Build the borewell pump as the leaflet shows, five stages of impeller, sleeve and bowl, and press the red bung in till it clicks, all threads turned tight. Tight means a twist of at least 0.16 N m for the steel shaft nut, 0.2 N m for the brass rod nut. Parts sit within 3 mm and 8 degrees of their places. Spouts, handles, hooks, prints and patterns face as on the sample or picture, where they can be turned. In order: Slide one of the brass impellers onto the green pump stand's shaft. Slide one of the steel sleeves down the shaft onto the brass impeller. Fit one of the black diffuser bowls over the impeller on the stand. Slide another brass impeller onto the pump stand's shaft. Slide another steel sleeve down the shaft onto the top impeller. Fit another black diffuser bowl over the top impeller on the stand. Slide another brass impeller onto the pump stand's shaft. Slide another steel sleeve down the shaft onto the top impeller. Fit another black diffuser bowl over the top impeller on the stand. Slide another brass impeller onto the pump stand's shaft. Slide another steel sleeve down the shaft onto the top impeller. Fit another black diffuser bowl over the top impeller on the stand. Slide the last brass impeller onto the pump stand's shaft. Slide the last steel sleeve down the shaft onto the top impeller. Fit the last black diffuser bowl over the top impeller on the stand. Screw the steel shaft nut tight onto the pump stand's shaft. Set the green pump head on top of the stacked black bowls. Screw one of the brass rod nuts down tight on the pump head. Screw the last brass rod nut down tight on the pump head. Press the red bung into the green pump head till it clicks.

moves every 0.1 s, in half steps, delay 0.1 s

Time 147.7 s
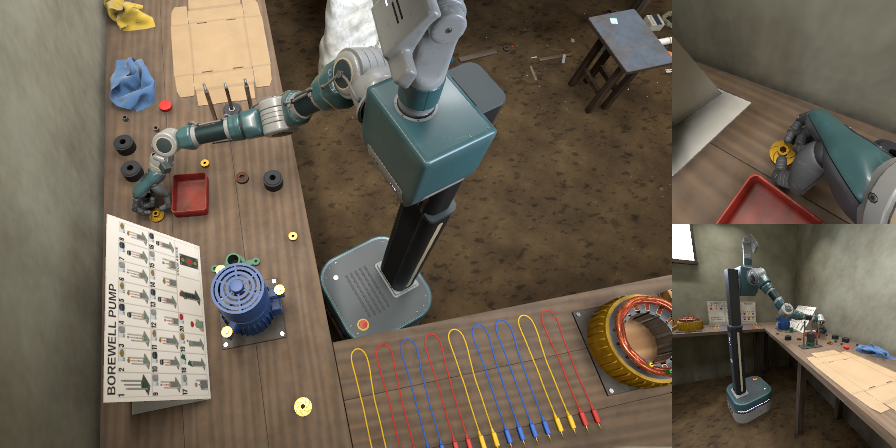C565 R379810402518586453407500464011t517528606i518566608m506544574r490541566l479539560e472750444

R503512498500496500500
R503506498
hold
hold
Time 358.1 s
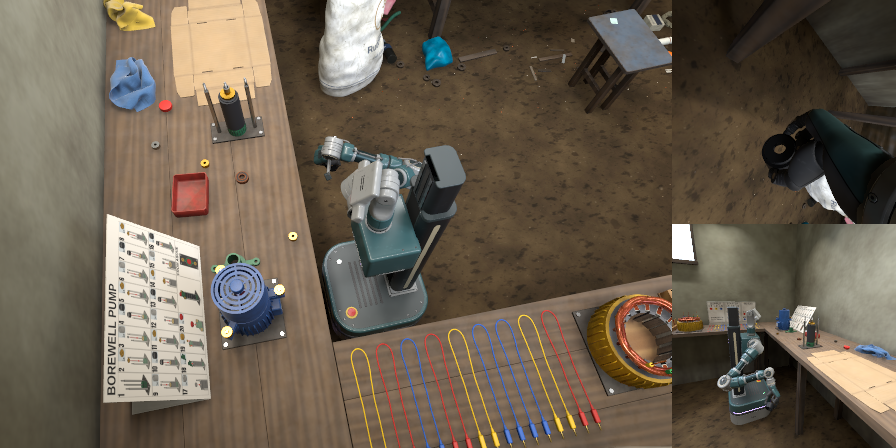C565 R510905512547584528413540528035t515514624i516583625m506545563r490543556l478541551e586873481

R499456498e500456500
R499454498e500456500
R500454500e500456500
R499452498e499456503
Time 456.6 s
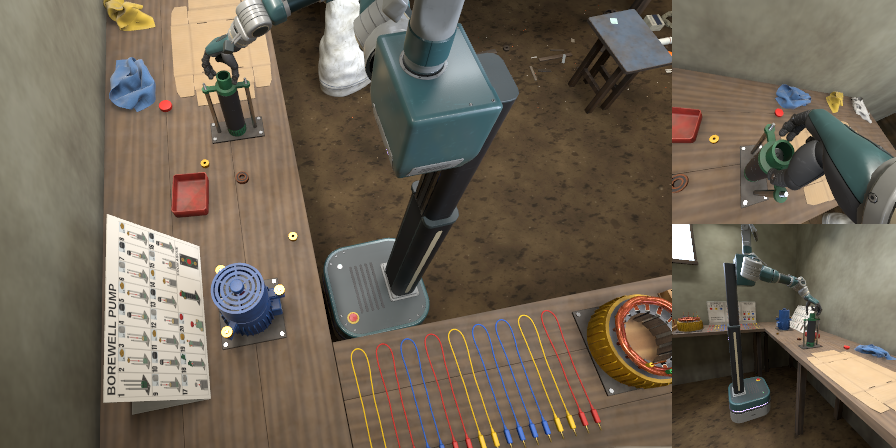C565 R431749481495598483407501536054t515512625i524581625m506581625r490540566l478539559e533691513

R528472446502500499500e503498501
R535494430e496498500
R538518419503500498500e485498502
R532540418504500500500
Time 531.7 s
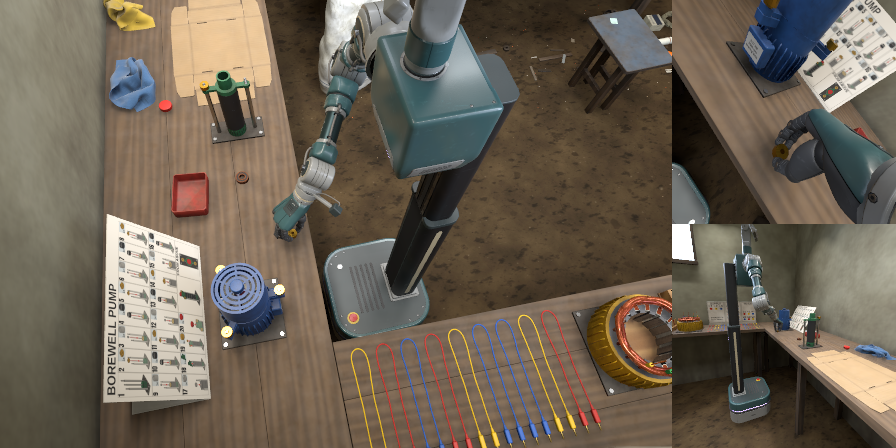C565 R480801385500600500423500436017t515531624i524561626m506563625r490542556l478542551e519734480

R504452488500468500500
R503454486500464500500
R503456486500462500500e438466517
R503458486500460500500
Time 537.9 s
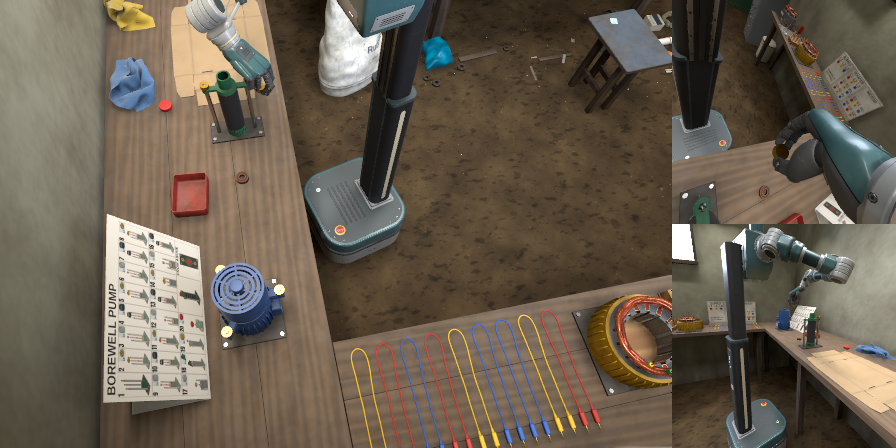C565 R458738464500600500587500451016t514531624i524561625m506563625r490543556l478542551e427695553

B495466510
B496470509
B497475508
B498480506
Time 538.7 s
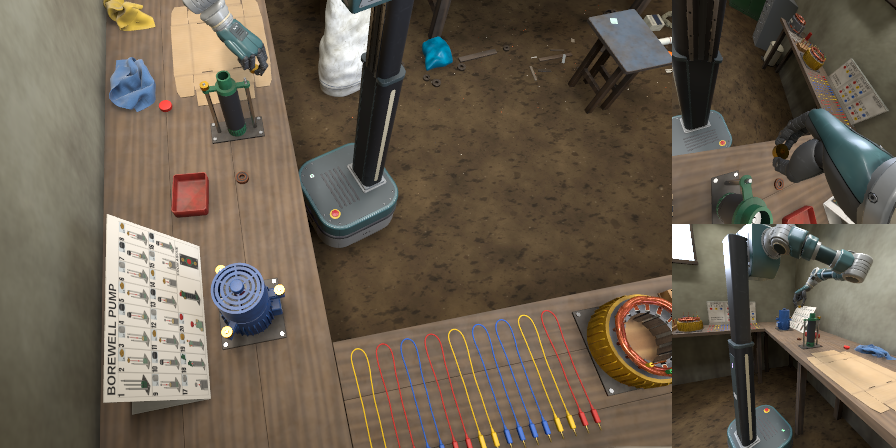C565 R454738478500600500589500454016t514531624i524561625m506563625r490543556l478542551e419695565

hold
hold
hold
hold
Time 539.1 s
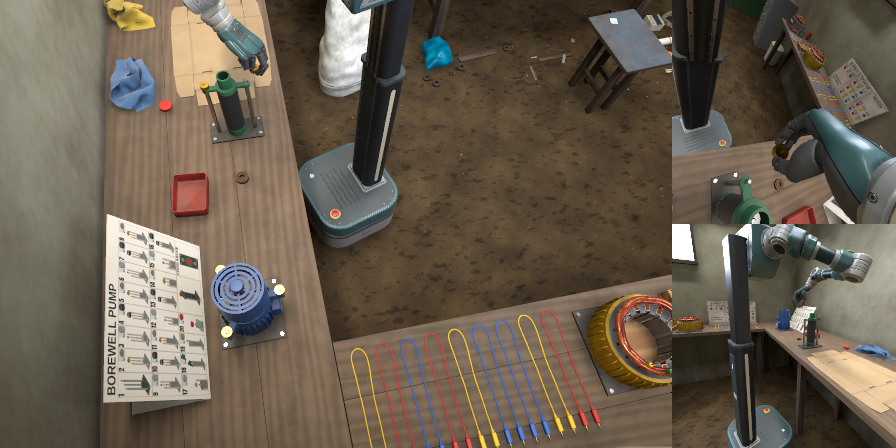C565 R454738478500600500589500454016t516531624i524561625m506562625r490543556l478542551e419695565

hold
hold
R497504499500496500500
R491508501500492500500
R482516501500488500500
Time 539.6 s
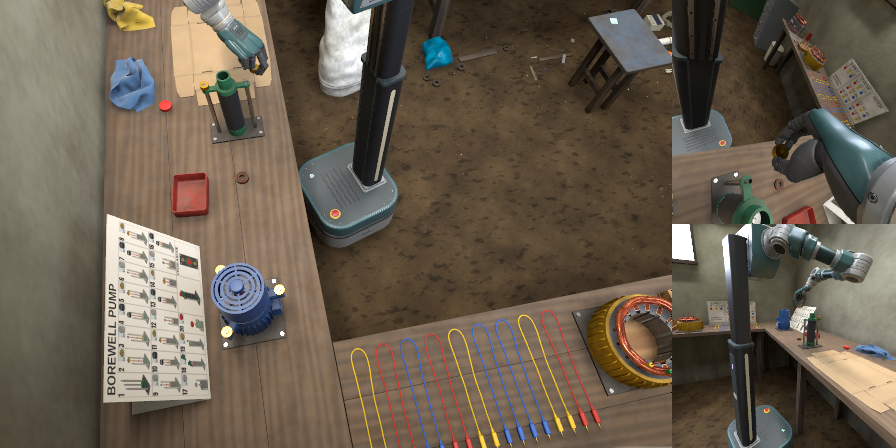C565 R453738478500600500589500455016t516531624i524561625m506562625r490543556l478542551e419695565

R475522501500482500500
R471526501500480500500
R472526503501480502500
R479520503501484502500
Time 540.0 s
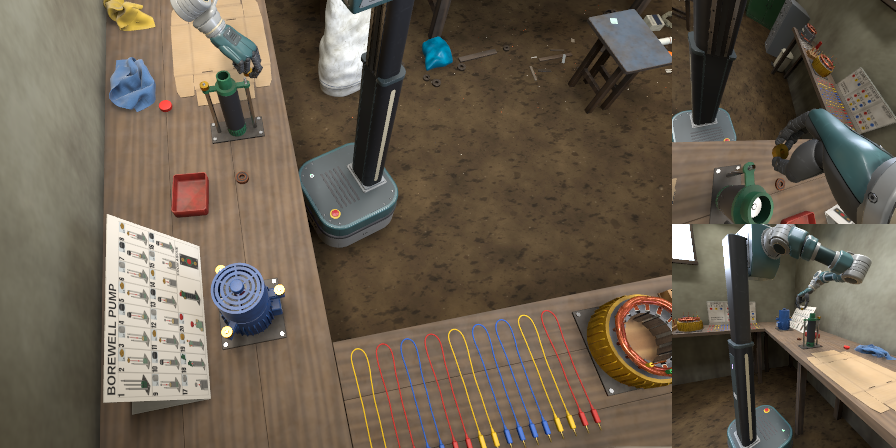C565 R447743478501600500594499467016t516531624i524561625m506562625r490543556l478542551e419696563

R487512501498490501500
R496506500498494501500
hold
Rt501522492m500490496
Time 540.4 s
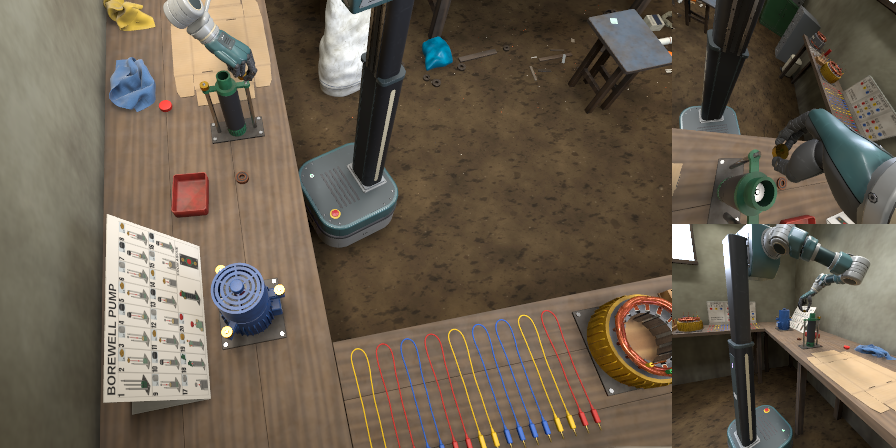C565 R444746479500600500596500473016t516531624i524561625m506562625r490543556l478542551e419697562

hold
hold
R502502503
R503506510
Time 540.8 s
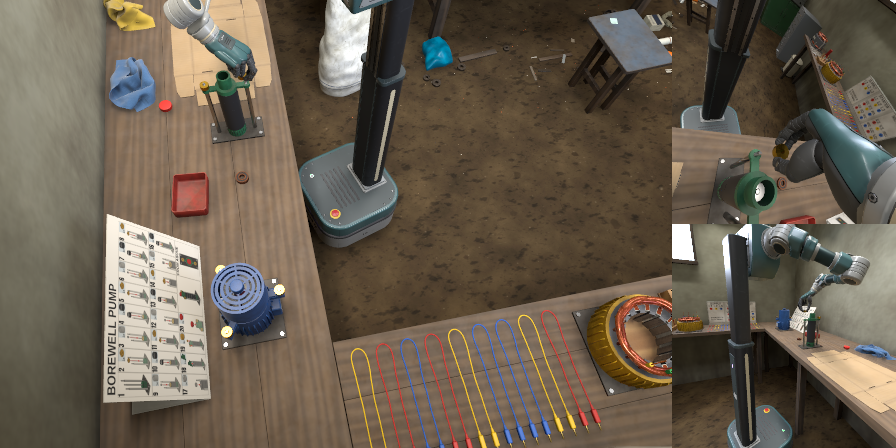C565 R444746479500600500596500473016t515531624i524561625m505563625r490543556l478542551e419697563

R504512519
R504516523
R503518521
R505518516
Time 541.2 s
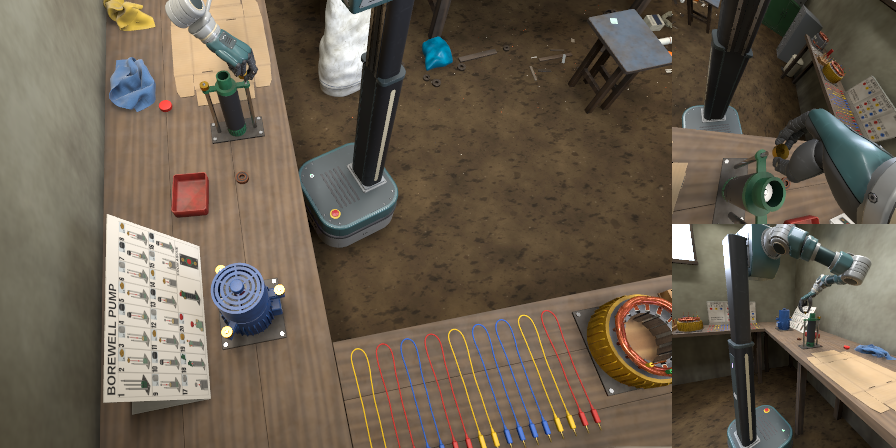C565 R444748483500600500596500473016t515531624i524561625m505563625r490543556l478542551e421697567

R502516508
R501514502
R502510499
R503506498
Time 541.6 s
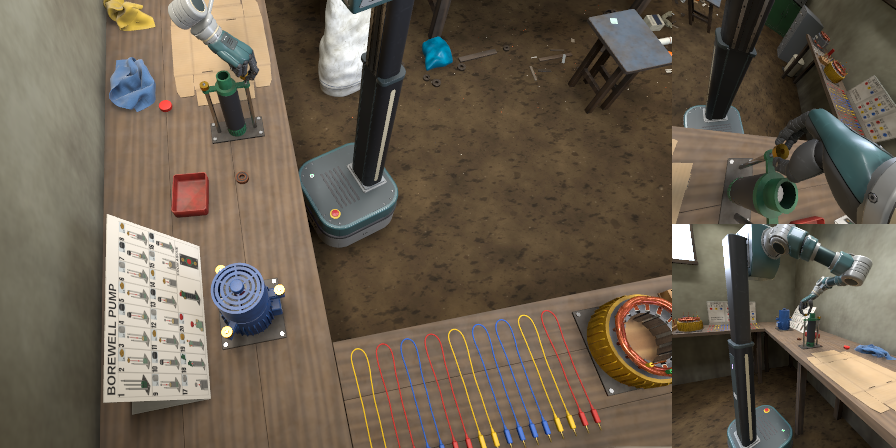C565 R444752485500600500596500473016t515531624i524561625m505563625r490543556l478542551e421698568

hold
hold
hold
R504502500
R504504500
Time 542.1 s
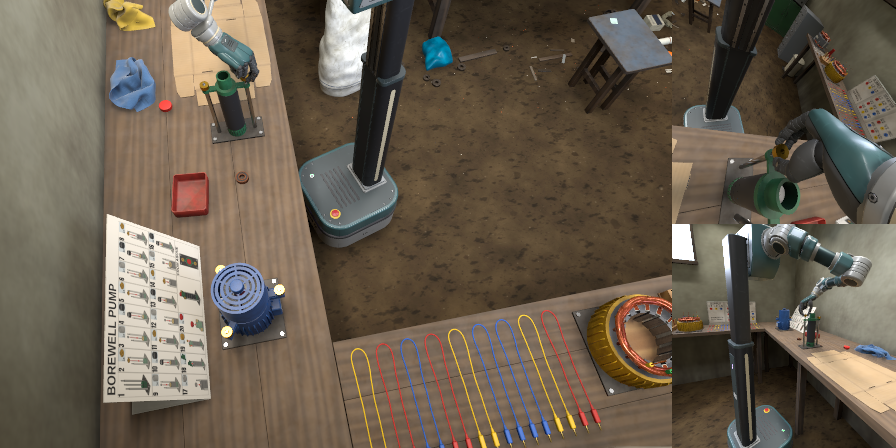C565 R444752485500600500596500473016t515531624i524561625m505563625r490543556l478542551e422699568

R502504499
hold
hold
R504502500
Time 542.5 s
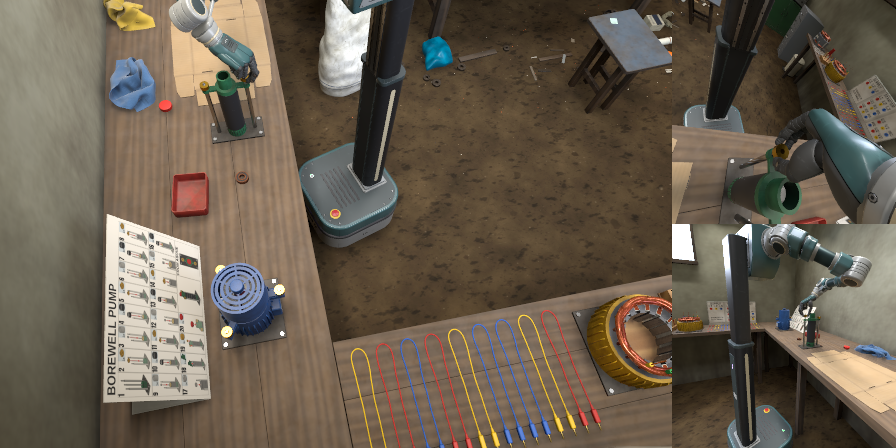C565 R444753485500600500596500473016t515531624i524561625m505563625r490543556l478542551e422699568

R503506498
R503508498
R502510499
R502510499
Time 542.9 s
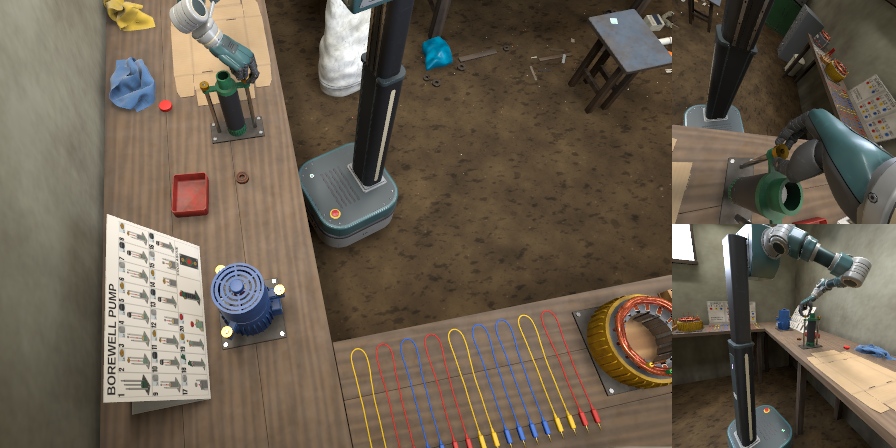C565 R444754484500600500596500473016t515531624i524561625m506563625r490543556l478542551e422700567

R503508498
hold
hold
R502502499501540502500t503522493
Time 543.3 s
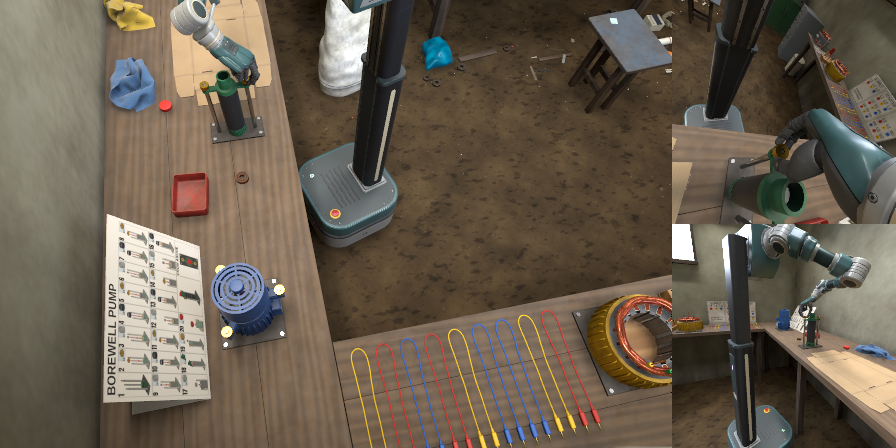C565 R444756485500600500596500473016t515531624i524561625m506563625r490543556l478542551e422700567

R503500498501582502500e522488571
R503498498500602500500
R502498499500604500500
R503498498500602500500
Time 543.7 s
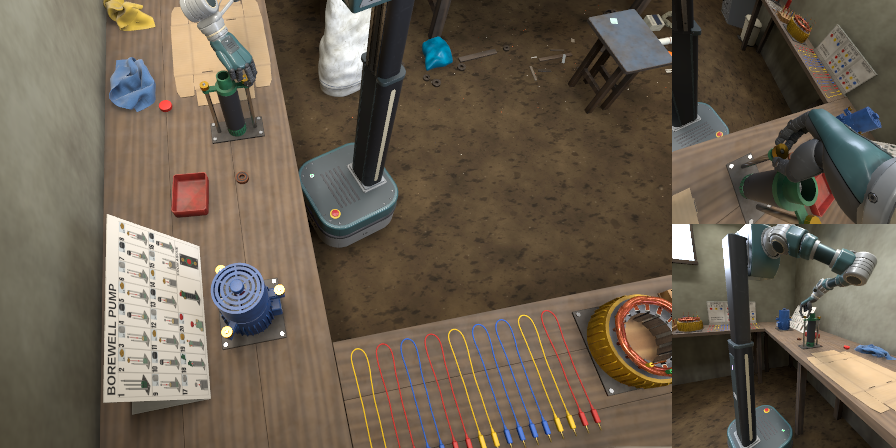C565 R444755485500600501561501421016t515531624i524561625m506562625r490543556l478542551e427698582

R503496498500594500500e543520556
R503496498498564501500
R503496498498528501500
R502496496
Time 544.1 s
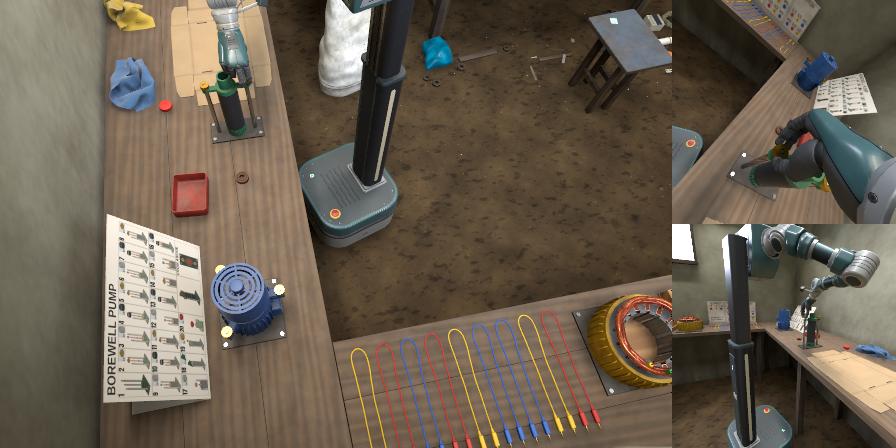C565 R444755485500600500520500402016t515531624i524561625m506562625r490543556l478542551e433701589

hold
Rt502518494i498489497m500492497
R504496491t501507498i499496499m500497499
R506496483t500499500i500501500m500501500
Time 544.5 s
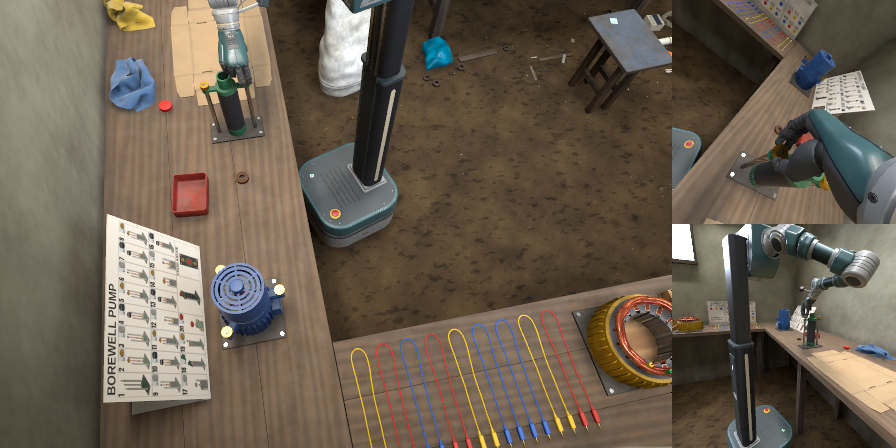C565 R444755484500600500519500402017t515529625i524561626m505562625r490543556l478542551e433701588

R514496480i500502500m500502500
R521498480t500502499i500504500m500504500
R526500477t500504499i500504500m500504500
R526500473t502504499i500506500m500505500r500500501l500500501
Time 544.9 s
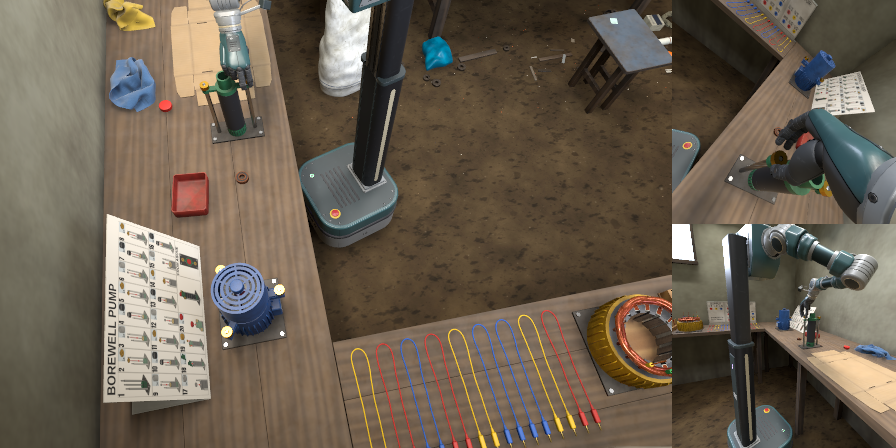C565 R447755481500600500519500402033t513516626i524564625m506565625r490543556l478542551e432704585

R516500469t502508498i500506500m500505500r500499502l500498504
R505500469t500512498r500498506l500499503
R492500475t497513498r500499504l501498505
R482500483t495510498m501501501l500500503
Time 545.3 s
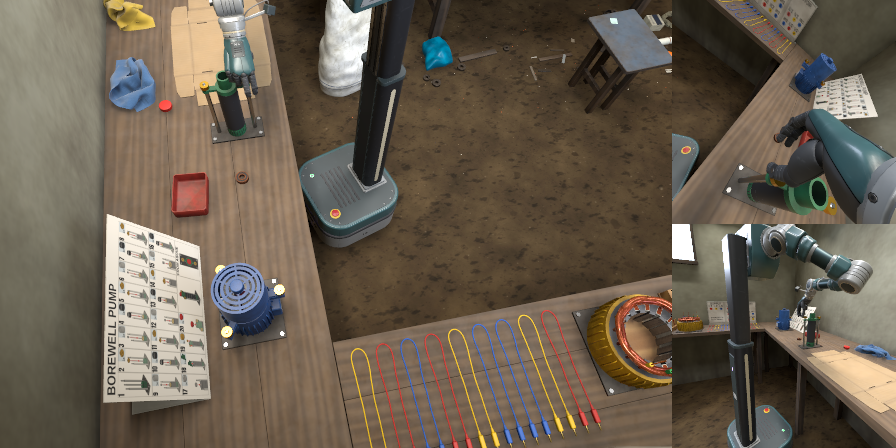C565 R449755476500600499519499402030t520525624i524570625m506570625r490541561l478540555e431707580

R477502493t494505499r500500502l500500503
R480500502t496502499l500500502
R484500512t497499500r500500502
R491500517t500495501r500500502l501500501
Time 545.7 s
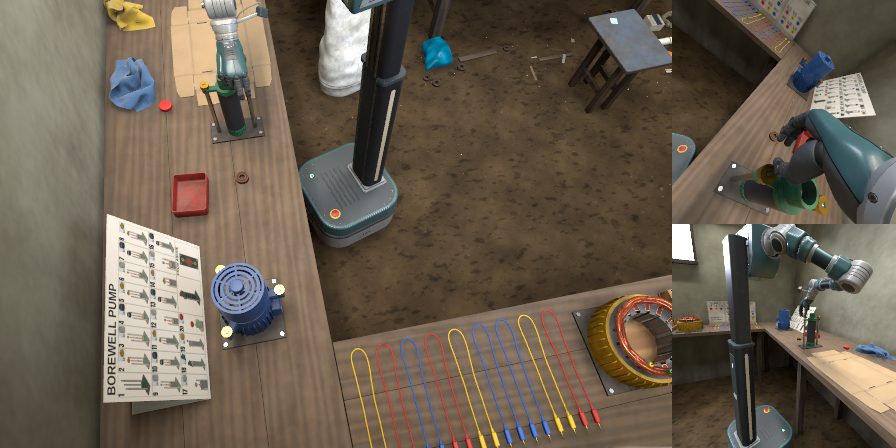C565 R443755476500600500520500402024t513531622i524570625m507570626r490541563l478540558e430705580

R498500520t502493502l501500501
R504502523t503490503r500500502
R513502522502500499500t504491502
R524502521t506490502r500499501l500499501
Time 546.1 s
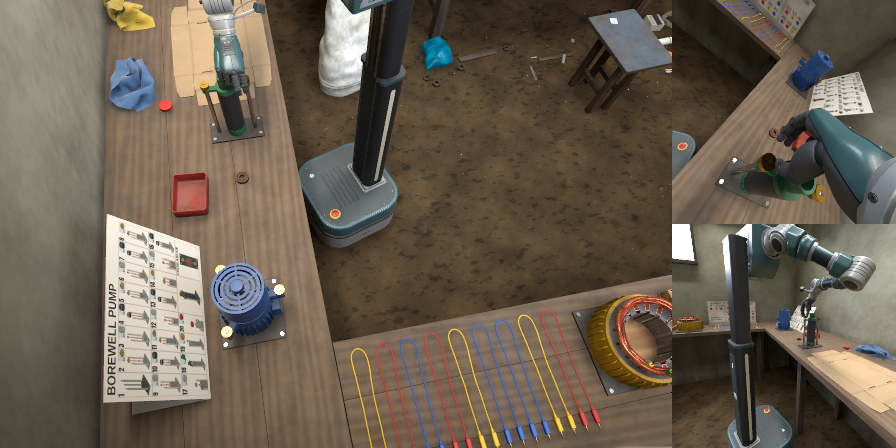C565 R442755479499600500520500402028t510527624i524570625m507570626r490541565l479540559e431703584

R532500511t508492502r500499501
R534500498t510497501
R528500485t508502500
R520500479t504506499
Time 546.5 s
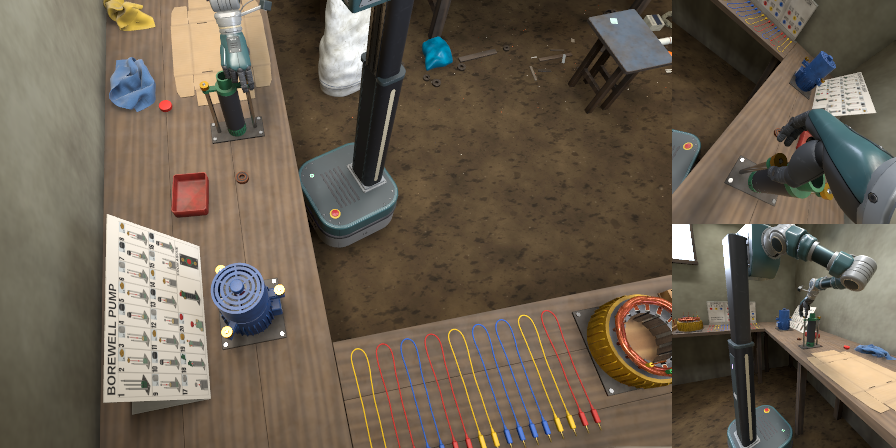C565 R448755480500600500520500402040t518515626i524570625m507570626r490540566l479539560e432705584

R509500476t501507499
R500500477t499507499
R492500479t496507499
R485500483t494507499
